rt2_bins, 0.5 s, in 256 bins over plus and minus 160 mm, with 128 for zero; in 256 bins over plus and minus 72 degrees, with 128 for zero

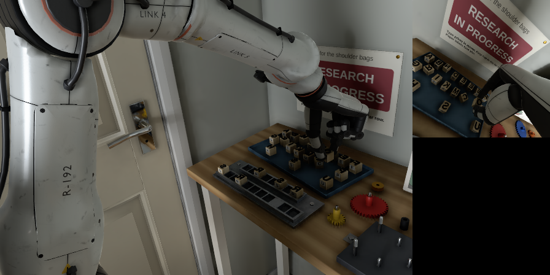R 624 -280 74, -1 0 -100, 79 -62 -1, 7, tips 21 45 176, 22 85 178, 9 62 94, -14 58 84, -30 58 76. Camera -93 -308 494, 80 39 -45, 36 -92 -15

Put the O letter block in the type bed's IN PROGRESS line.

0 74 204 130 128 128 134 255 128 128 128 128 128 128 128 129 124 127 130 125 128 129 126
